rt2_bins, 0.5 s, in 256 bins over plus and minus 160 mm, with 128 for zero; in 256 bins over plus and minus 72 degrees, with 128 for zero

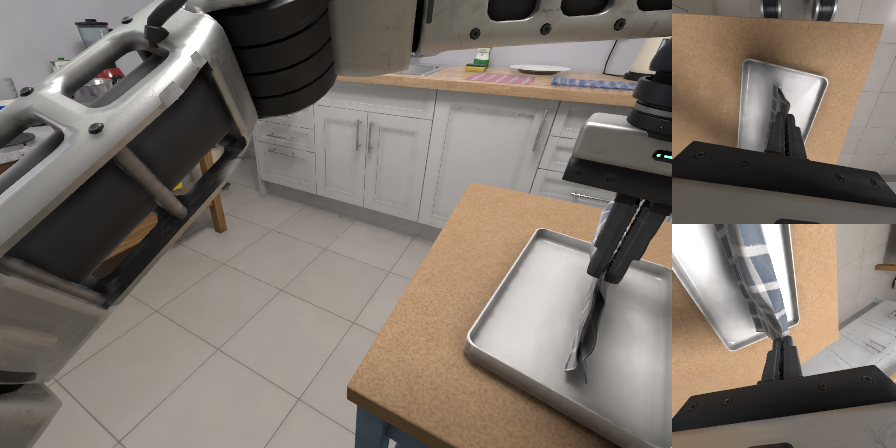R 635 -117 141, 30 32 -90, 17 91 39, 2. L 439 -65 142, 0 0 -100, 24 97 0, 2. Base. Head 28 31. Camera 119 42 327, 76 40 -52, 47 -88 0

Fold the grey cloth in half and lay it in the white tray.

0 139 178 152 129 117 126 244 140 178 152 128 128 129 255 128 128 128 128 128
